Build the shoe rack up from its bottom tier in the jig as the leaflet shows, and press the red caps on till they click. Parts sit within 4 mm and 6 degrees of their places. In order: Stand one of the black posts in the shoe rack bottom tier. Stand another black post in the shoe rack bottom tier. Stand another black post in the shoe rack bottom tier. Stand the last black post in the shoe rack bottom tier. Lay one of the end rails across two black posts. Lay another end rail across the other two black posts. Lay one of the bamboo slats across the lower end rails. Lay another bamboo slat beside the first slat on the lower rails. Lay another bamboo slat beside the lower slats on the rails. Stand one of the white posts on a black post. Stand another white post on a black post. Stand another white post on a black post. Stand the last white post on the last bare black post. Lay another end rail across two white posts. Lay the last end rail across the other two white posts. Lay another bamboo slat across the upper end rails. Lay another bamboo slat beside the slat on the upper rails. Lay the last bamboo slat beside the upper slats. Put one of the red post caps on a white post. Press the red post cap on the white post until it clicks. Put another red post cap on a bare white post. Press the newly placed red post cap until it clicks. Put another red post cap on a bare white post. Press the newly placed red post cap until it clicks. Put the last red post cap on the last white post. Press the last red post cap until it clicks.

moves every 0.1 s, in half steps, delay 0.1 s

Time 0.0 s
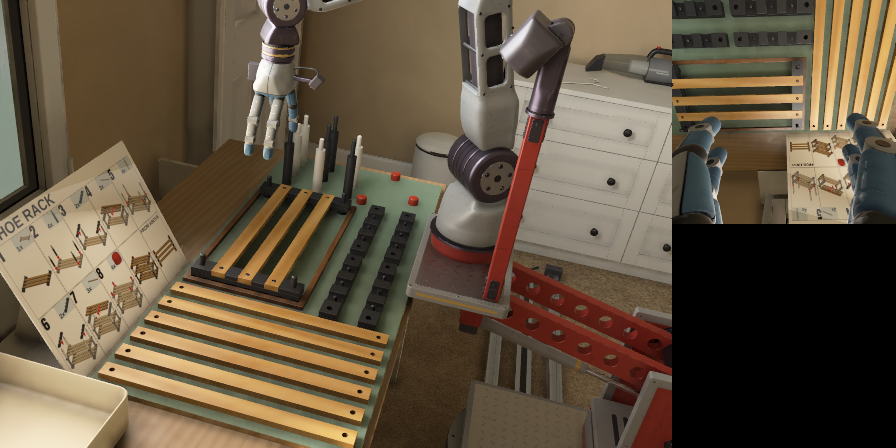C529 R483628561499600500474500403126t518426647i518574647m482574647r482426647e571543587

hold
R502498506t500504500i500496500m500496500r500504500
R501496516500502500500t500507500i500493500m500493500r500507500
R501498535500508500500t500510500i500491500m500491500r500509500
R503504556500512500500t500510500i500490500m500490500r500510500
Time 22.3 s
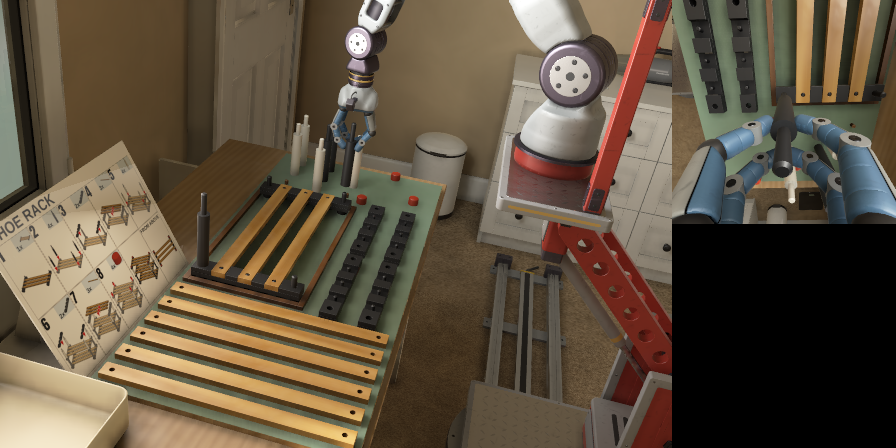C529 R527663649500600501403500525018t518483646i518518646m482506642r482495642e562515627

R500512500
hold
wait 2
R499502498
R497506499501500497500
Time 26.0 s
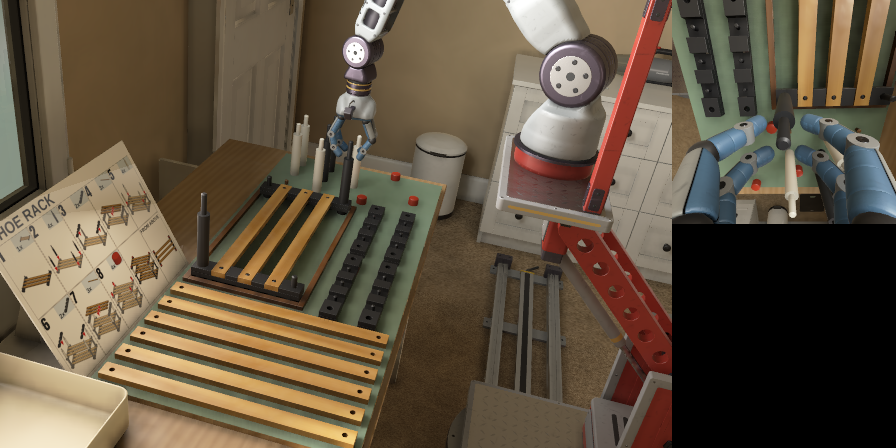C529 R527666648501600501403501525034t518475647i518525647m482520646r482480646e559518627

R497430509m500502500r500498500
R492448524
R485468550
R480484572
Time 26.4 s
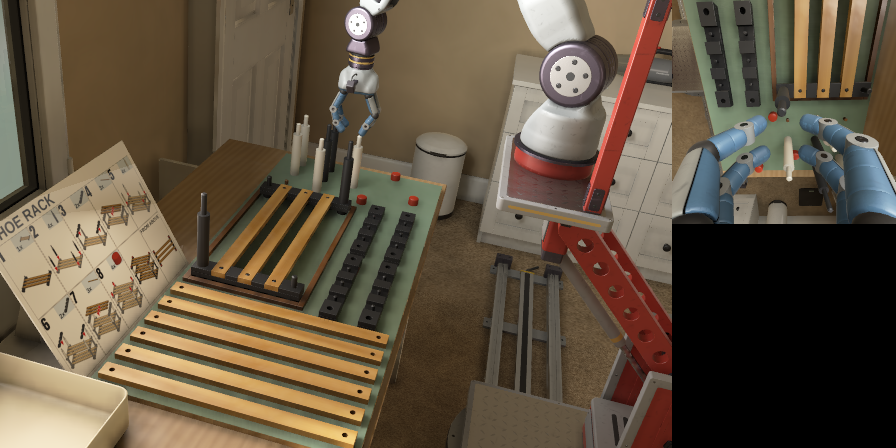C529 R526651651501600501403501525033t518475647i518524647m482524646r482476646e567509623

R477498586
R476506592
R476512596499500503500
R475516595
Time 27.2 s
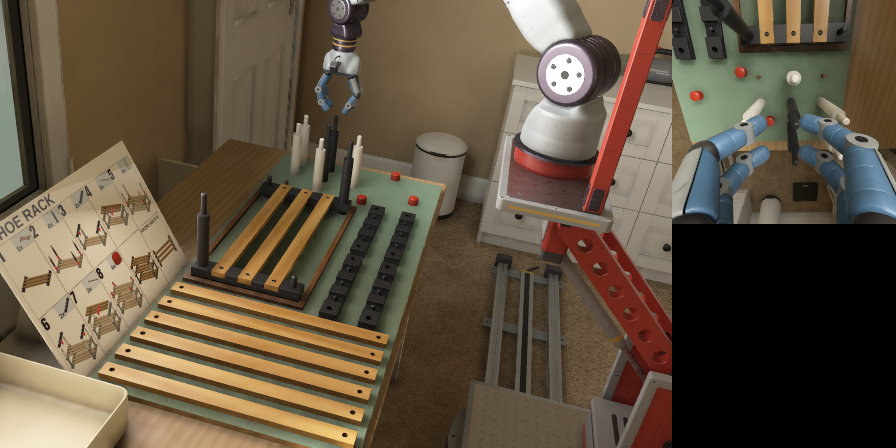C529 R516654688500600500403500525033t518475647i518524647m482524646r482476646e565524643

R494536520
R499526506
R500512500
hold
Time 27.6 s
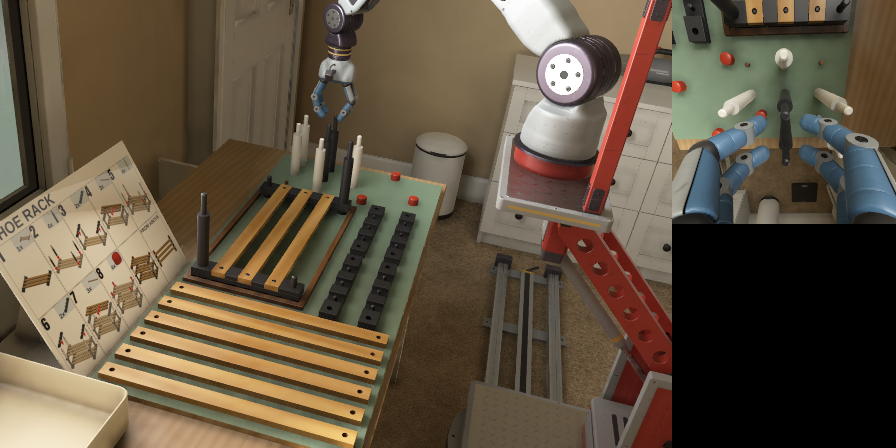C529 R515661693500600500403500525033t518475647i518524647m482524646r482476646e562532648

hold
R498510501
R498522501501500502500
R498544501
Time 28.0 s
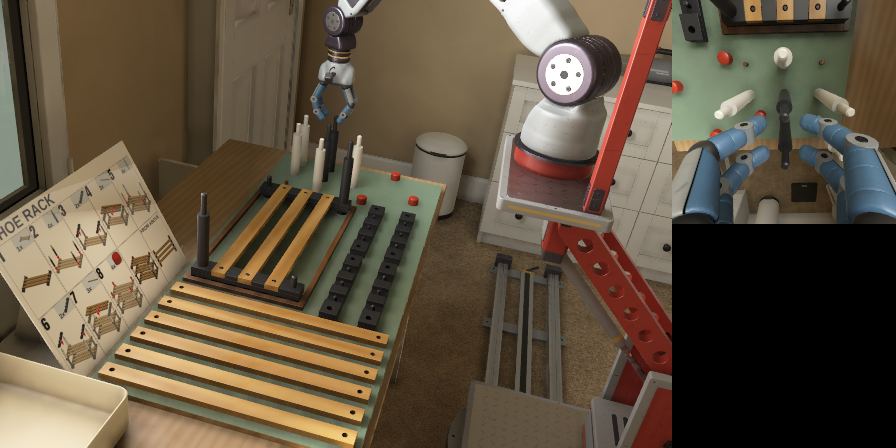C529 R514664694500600501403500525033t518475647i518524647m482524646r482476646e562533648

R500560500
R500570500
R502564499t500502500i500498500m500499500r500501500
R500548500t500505500i500495500m500496500r500505500
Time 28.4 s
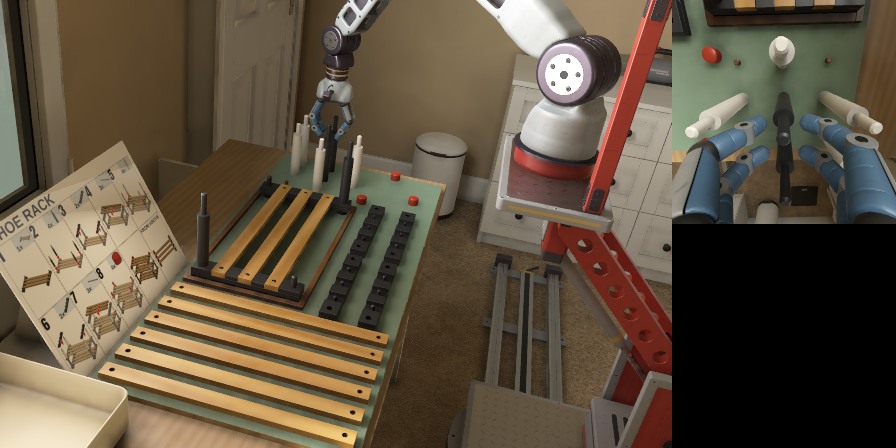C529 R514676694500600501403499525033t518475647i518524647m482524646r482476646e559540651

R500530500t500508500i500495500m500492500r500508500
R502514499t500505500i500495500m500496500r500504500
R500504500t500505500i500495500m500496500r500505500
Rt500499500i500499500m500496500r500504500
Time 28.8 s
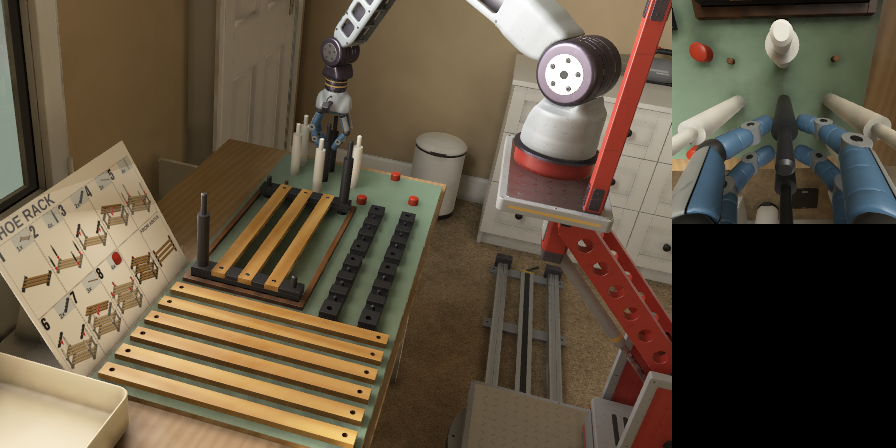C529 R514682694499600501403499525023t518482647i518520647m482518646r482482646e557545653

Rt500507497i500490496m500492497r500509497
Rt500514494i500480492m500483493r500517493
Rt500520491i500474488m500478489r500522489
Rt500518492m500484492r500516492
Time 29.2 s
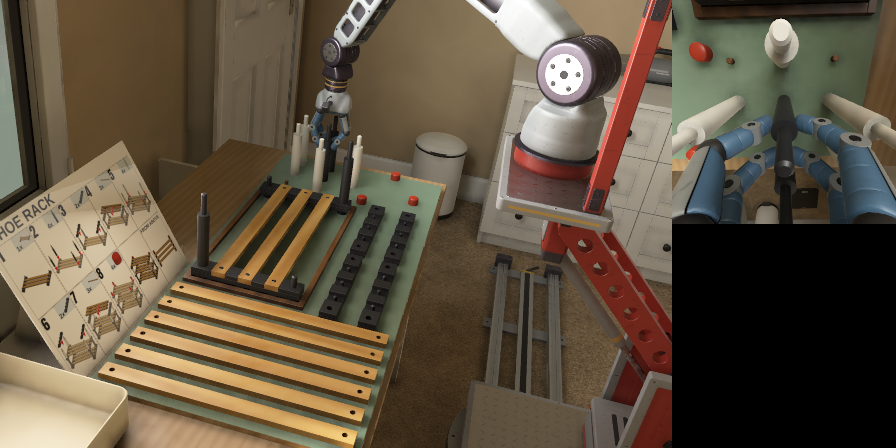C529 R514682694499600501403499525019t518483646i518518646m482507642r482494642e557546653

Rt500519492i500473488m500486493
R500498500
R500488500m500487494
R500474500
R496456498
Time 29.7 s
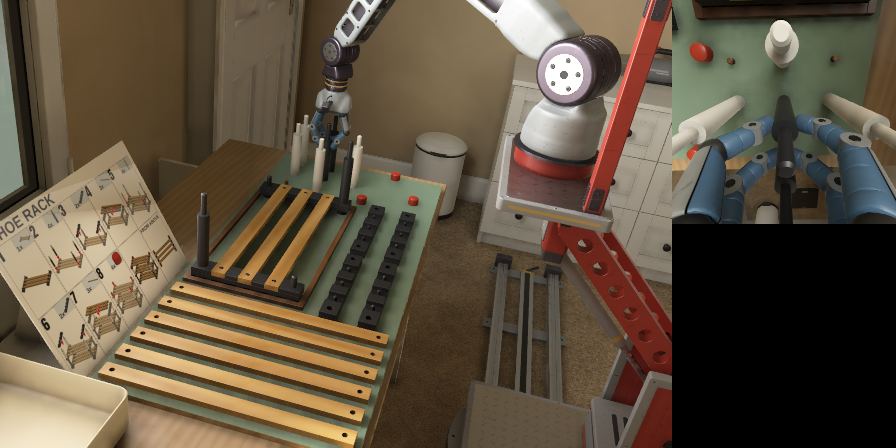C529 R514681694499600501403499525018t518484646i518518646m482506642r482495642e557545653

R489444490
R468444476
R445454459
R427464442
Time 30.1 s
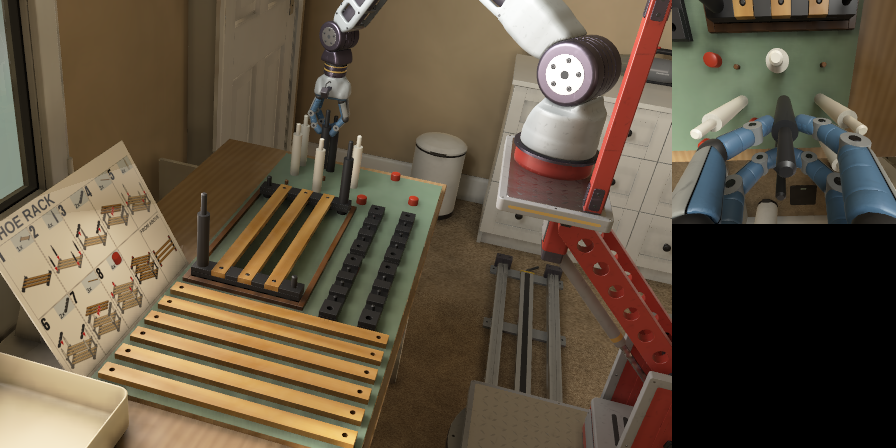C529 R511670691499600501403499525018t518484646i518518646m482506642r482495642e558538648

R422472434
R420476428
R422480427
R427482428
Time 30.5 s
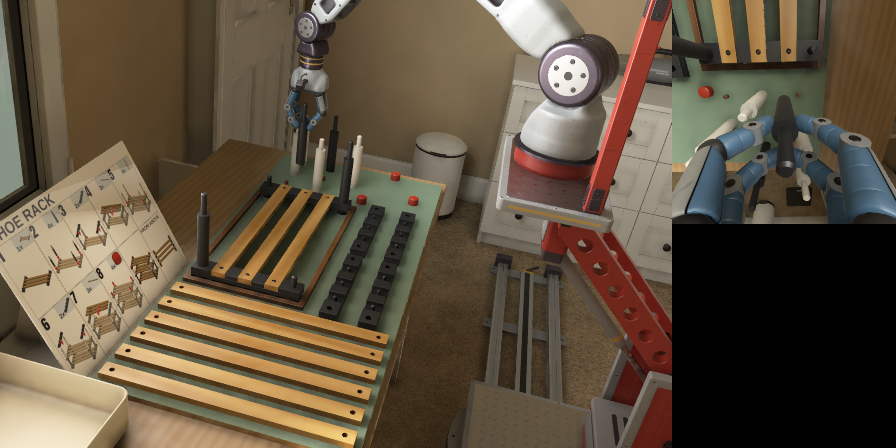C529 R495664678500600501403499525018t518484646i518518646m482506642r482495642e551536638

R433488434
R449496447
R466508465
R485518484
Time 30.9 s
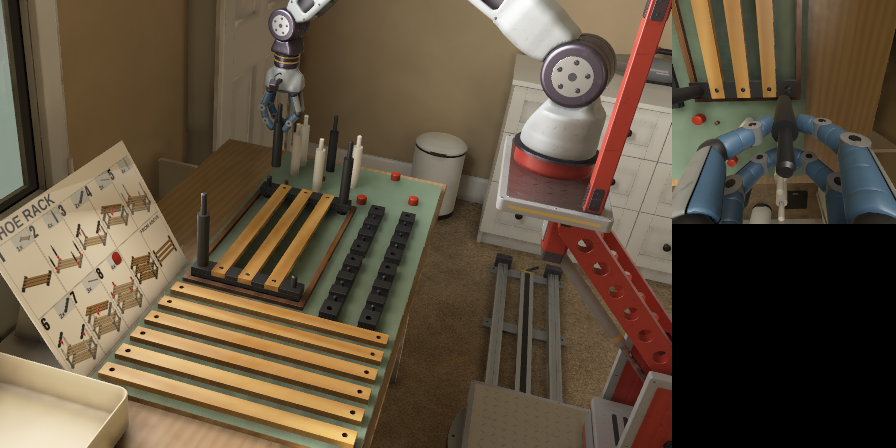C529 R481661663500600501403499525018t518484646i518518646m482506642r482495642e545538629

R496522493
R500514500
hold
hold
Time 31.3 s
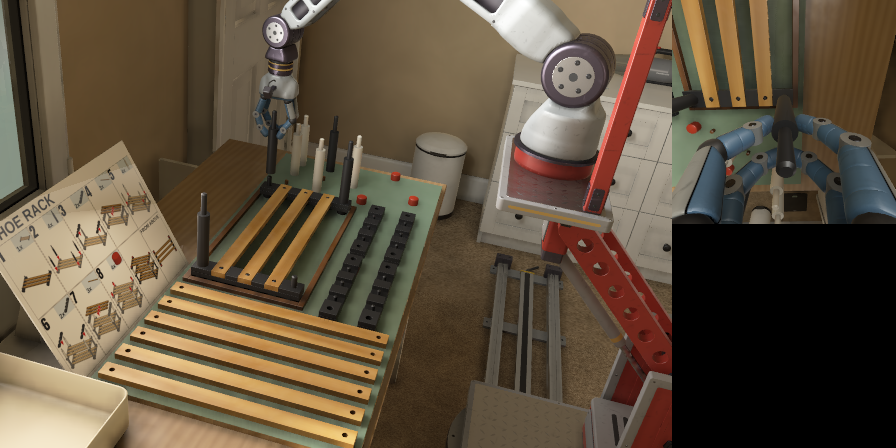C529 R479665661499600501403499525018t518484646i518518646m482506642r482495642e543540628

hold
R500502500
R500506500501500502500
R498510501
R500512500
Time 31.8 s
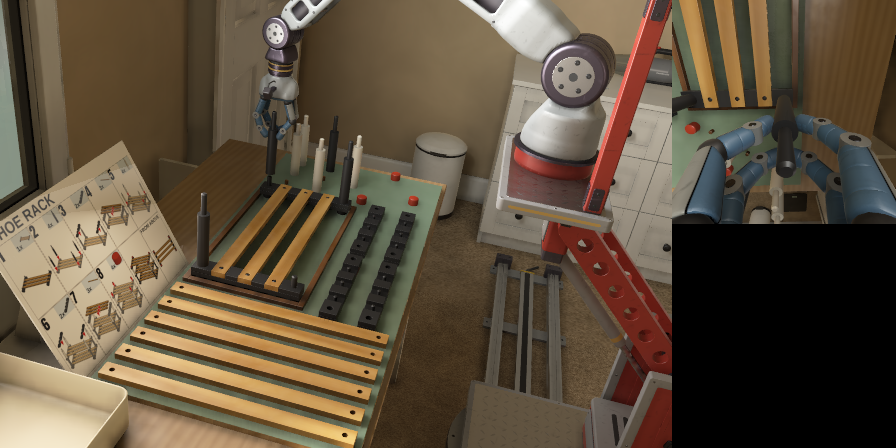C529 R479665661499600501403499525018t518484646i518518646m482506642r482495642e543541628

R500512500
R500510500
R500510500
R500510500
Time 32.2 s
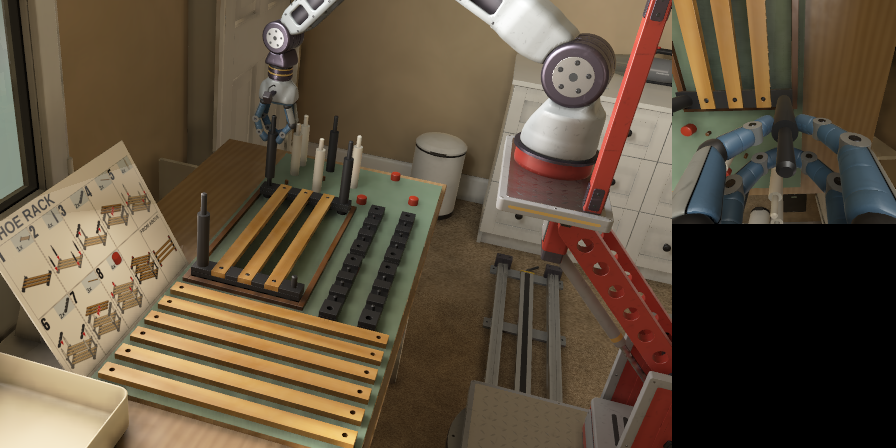C529 R479668661499600501403498525018t518484646i518518646m482506642r482495642e542542629

R500510500
R500510500
R500510500
R500510500
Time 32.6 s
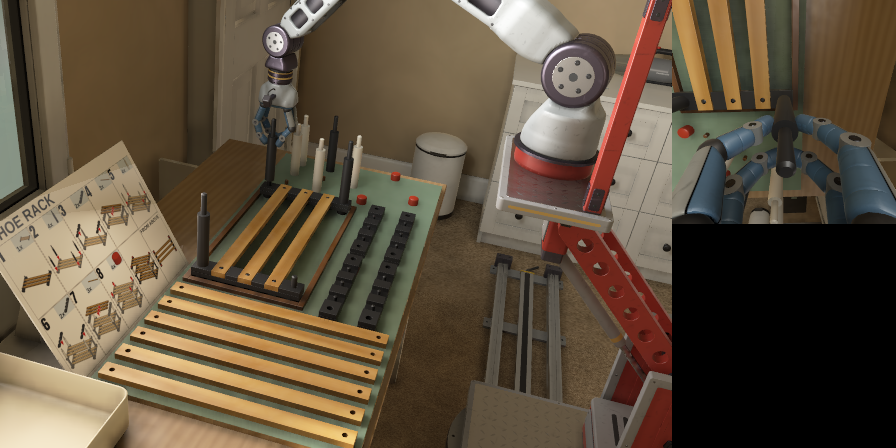C529 R479670661499600501403498525018t518484646i518518646m482506642r482495642e541544629

R500512500
R500512500
R500510500
R500508500
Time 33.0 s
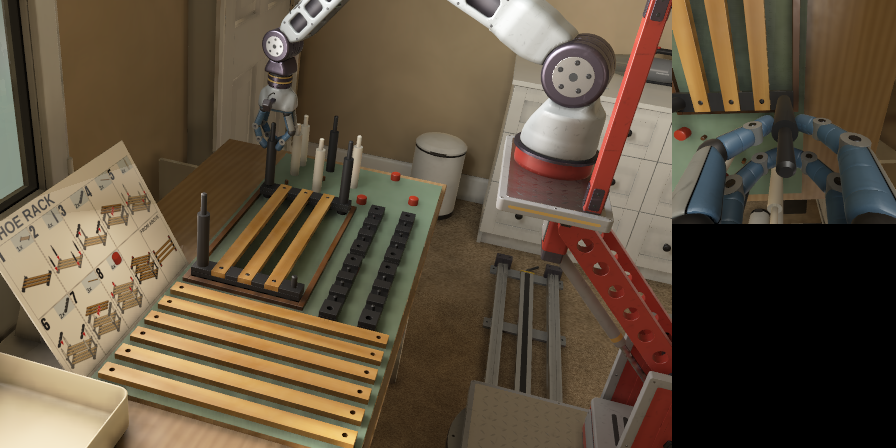C529 R479673661499600501403498525018t518484646i518518646m482506642r482495642e541545629

R500508500
hold
hold
Rt500514495i500479492m500490495r500510495
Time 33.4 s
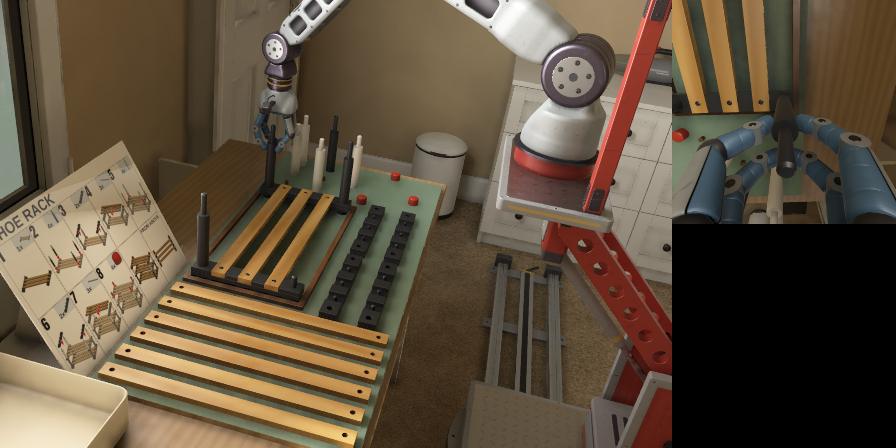C529 R479674661499600501403498525018t518484646i518518646m482506642r482495642e540546630

R500500500t500505499i500492498m500496499r500504499
R500498500t500499500i500501500m500501500r500499500
R500498500
R500498500t500500499
R500496500t500500499i500500499m500501500r500499500
R500490500t500497500i500502500m500503500r500498500
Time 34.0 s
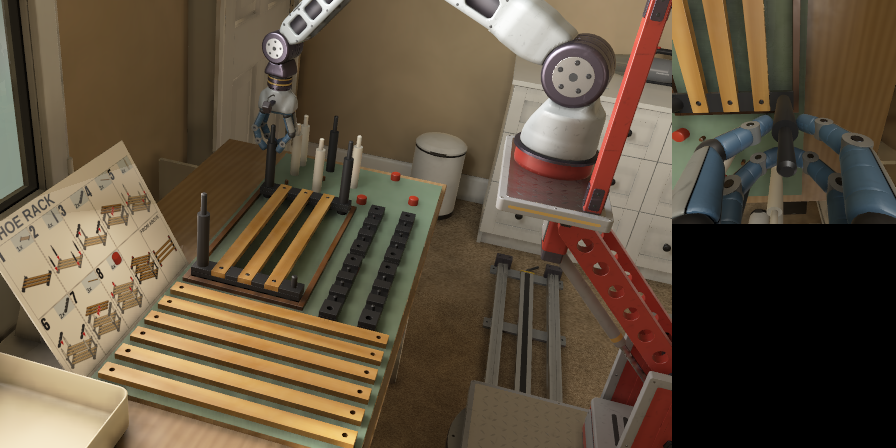C529 R479674661499600501403498525023t518482646i518521647m482507643r482493643e540546630

R500480500t500493500i500506500m500510502r500490502
R500458500m500513503r500487503
R500436500t500497500i500503500m500512503r500488503
R500420500i500499500m500508502r500492502
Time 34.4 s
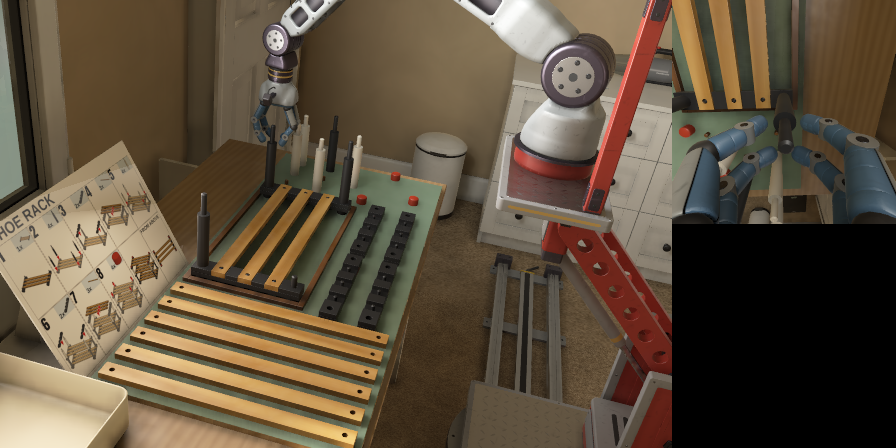C529 R479667661498600502403498525034t518475646i518526647m482518645r482483645e542543629

R501418502i500499500r500495501
R508432512m500503501
R518452524
R537472545
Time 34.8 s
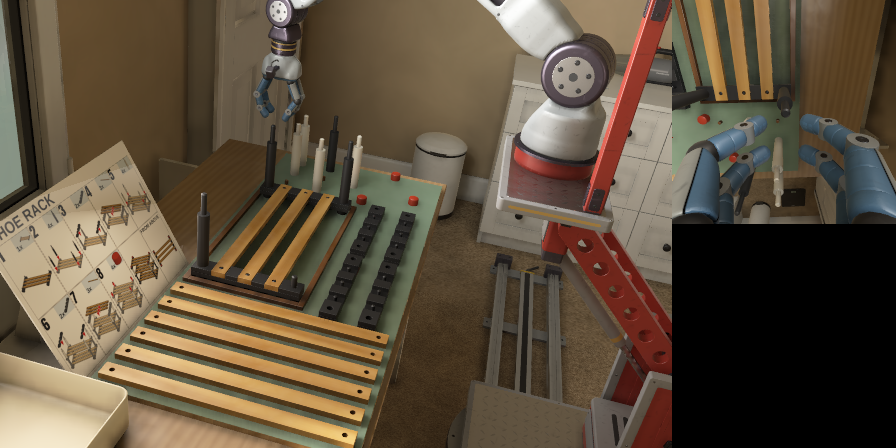C529 R480651663498600502403498525033t518475646i518525647m482524647r482477646e547533627

R552486562
R562500577499500498500
R565508579
R567514581r500499500
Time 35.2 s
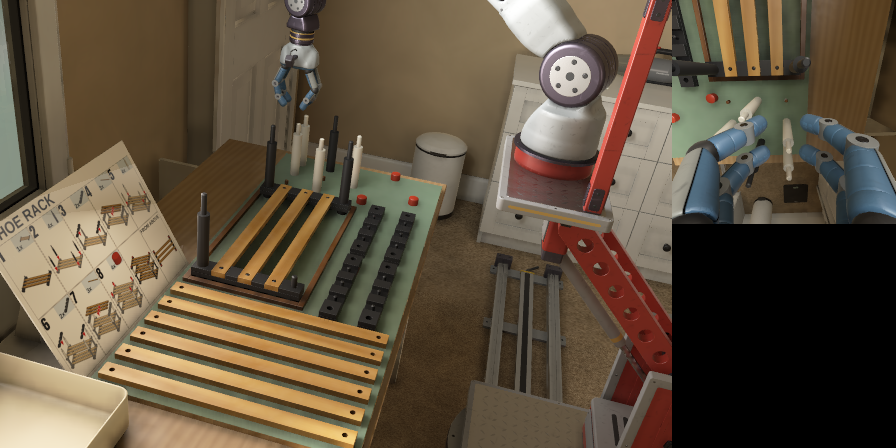C529 R491649677499600501403499525033t518475646i518525647m482524647r482476646e553529633

R568516580
R567520581
R567520581
R563522579
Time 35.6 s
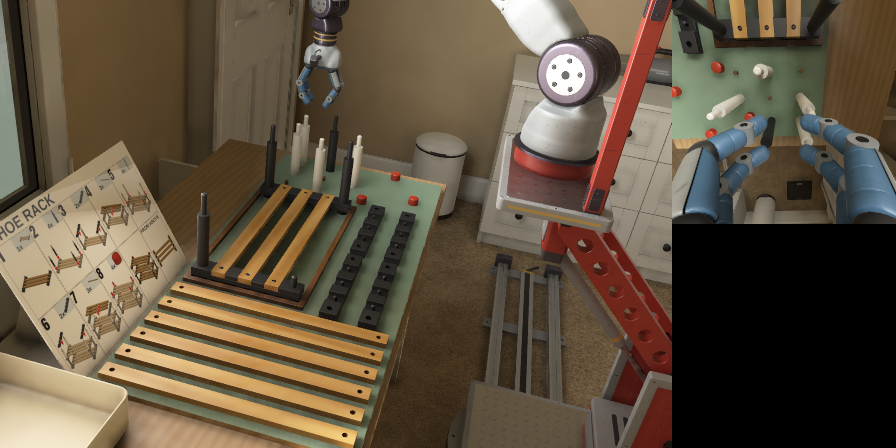C529 R506653694499600501403499525033t518475646i518525647m482524647r482475646e560530644

R562524574
R551526560
R535526544
R517526522
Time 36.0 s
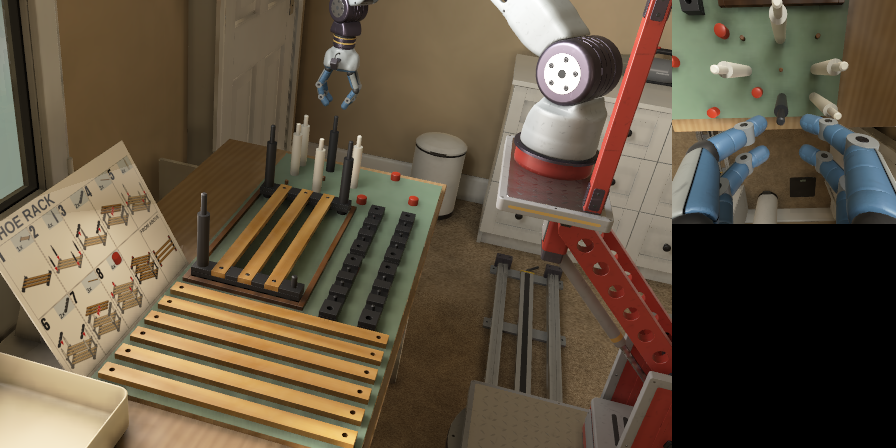C529 R518658709499600501403499525033t518475646i518525647m482524647r482475646e566534654

R507524507499500498500
R500512500
hold
R499500498
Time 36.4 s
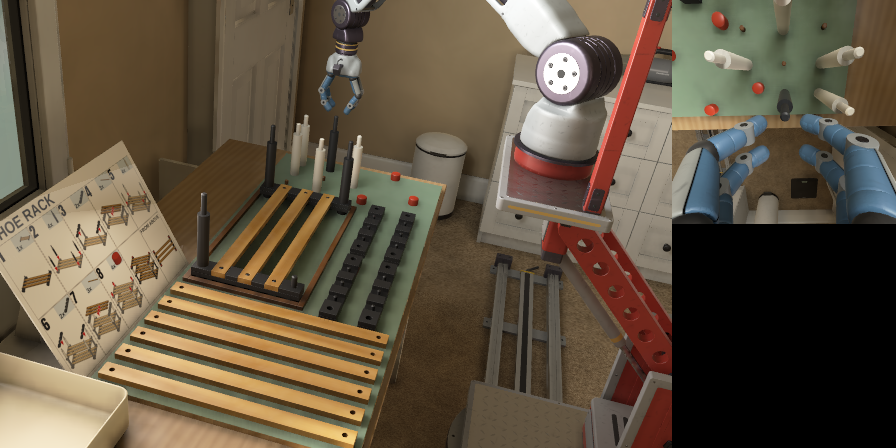C529 R519662711500600500403500525033t518475646i518525647m482524647r482475646e566538656

hold
R500502500
R498510501502500499500
R498522501
R497544499
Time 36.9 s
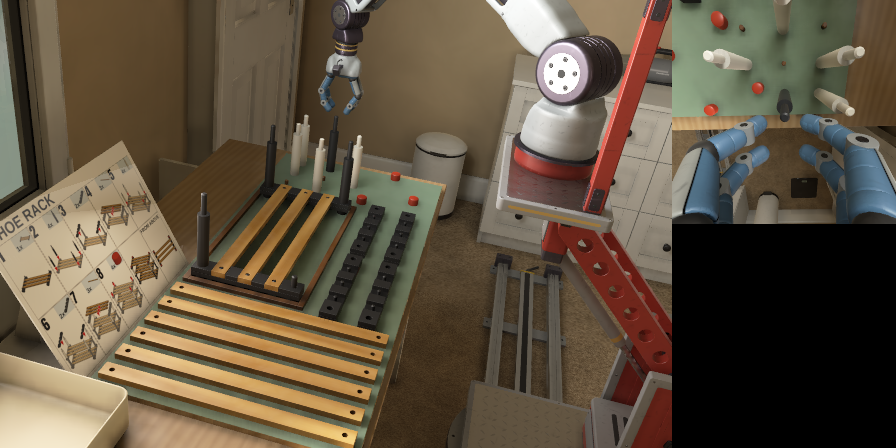C529 R519663711500600501403500525033t518475646i518525647m482524647r482475646e566538656

R500562500
R500570500
R500564500t500501500i500498500m500498500r500501500
R500548500t500504500i500495500m500495500r500505500
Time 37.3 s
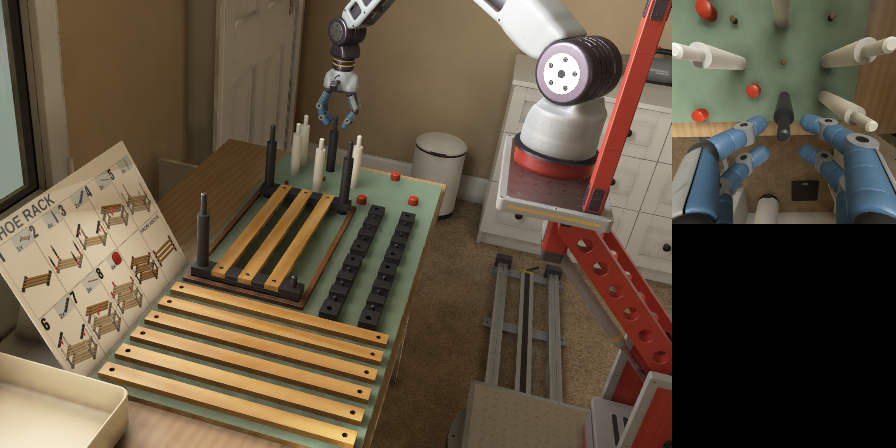C529 R519675710501600501403500525033t518475646i518525647m482524647r482475646e563546659

R500530500t500508500i500492500m500495500r500508500
R502514499i500495500m500495500r500504500
Ri500495500m500495500r500505500
R500500500t500498500i500500499m500495500r500505500
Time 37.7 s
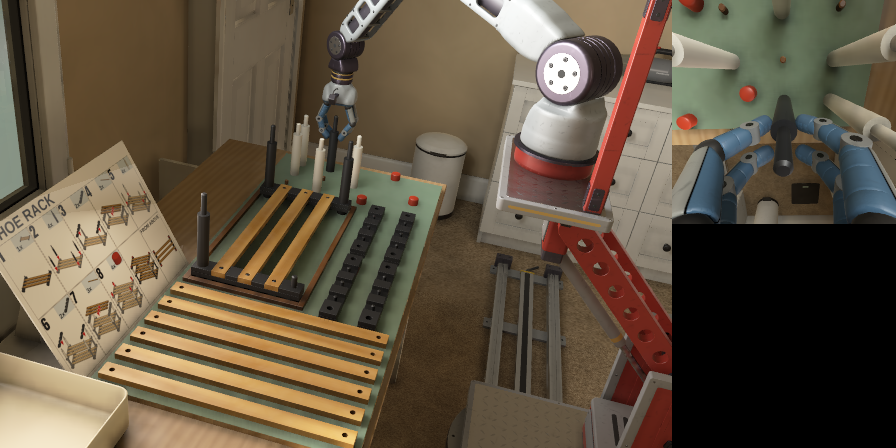C529 R519682710500600501403500525022t518482646i518519647m482519647r482481646e562552661

Rt500506498i500489496m500491497r500509497
Rt500514495i500480492m500483492r500517493
Rt500520492i500474489m500478489r500521489
Rm500484492
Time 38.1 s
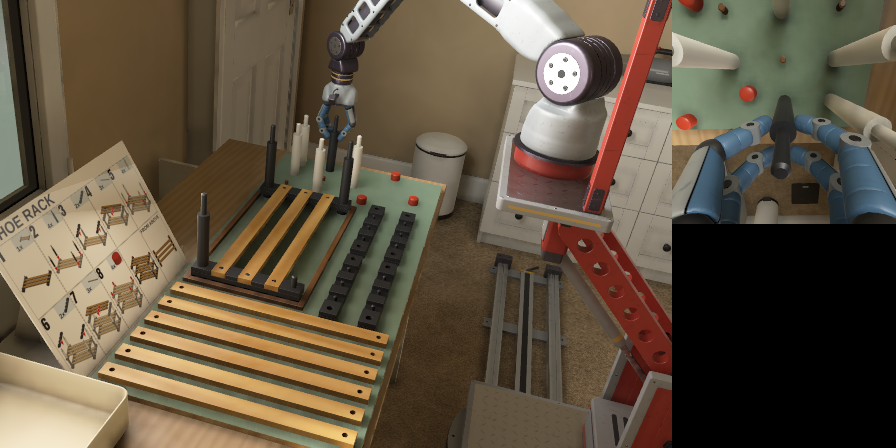C529 R519682710500600501403500525019t518482646i518517646m482509644r482491643e562552661

Rt500519491i500474488m500486493r500514493
R500498500
R500488500t500519492
R500474500
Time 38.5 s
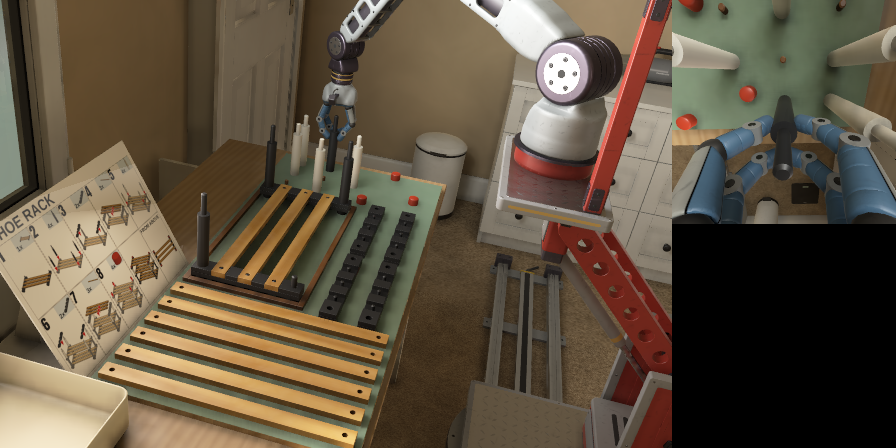C529 R519682710500600501403500525018t518484646i518517646m482505642r482494642e562552661

R500454500
R501436497
R499422491
R500418481
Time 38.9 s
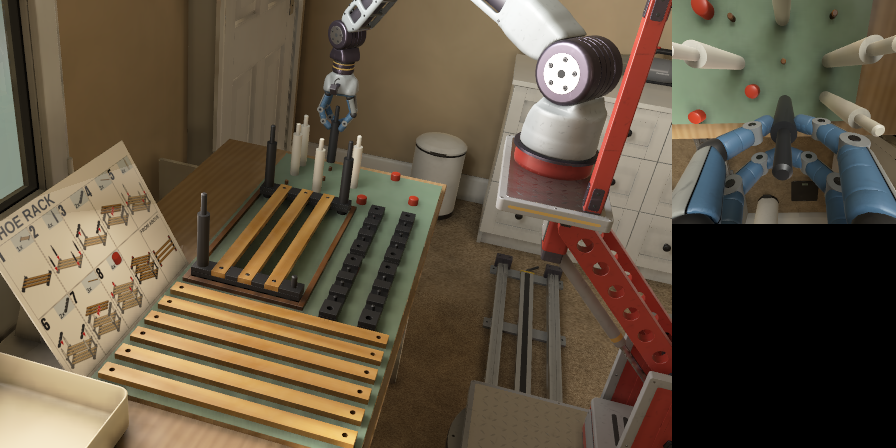C529 R519673710500600501403500525018t518484646i518517646m482505642r482494642e563545659

R499416465
R500418448
R498428427
R498440416
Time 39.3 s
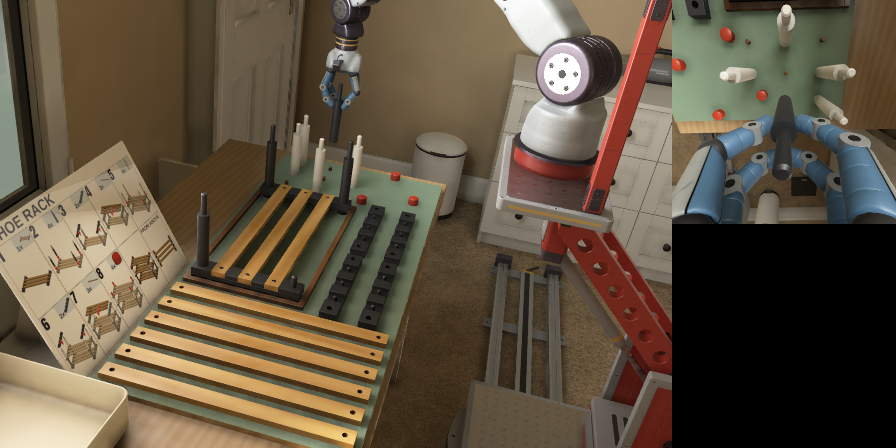C529 R519655703500600501403500525018t518484646i518517646m482505642r482494642e567530651

R498454404
R499468398
R497478395
R497486395
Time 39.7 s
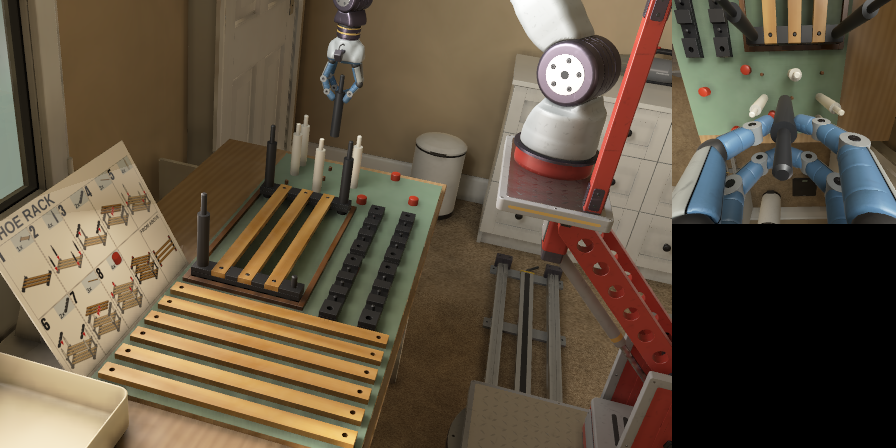C529 R518645683500600502403500525018t518484646i518517646m482505642r482494642e569516638

R495492393
R495498393
R494502392
R493506393
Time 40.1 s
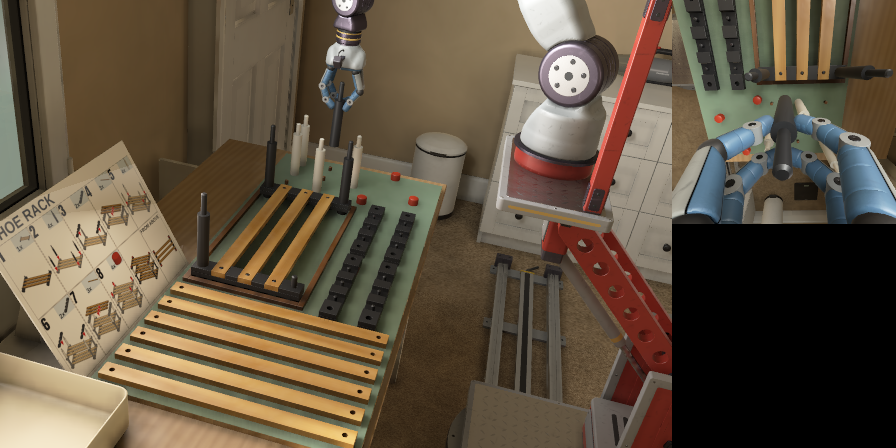C529 R518643660500600502403500525018t518484646i518517646m482505642r482494642e568509625

R491508394
R491512394
R491514394
R488516393
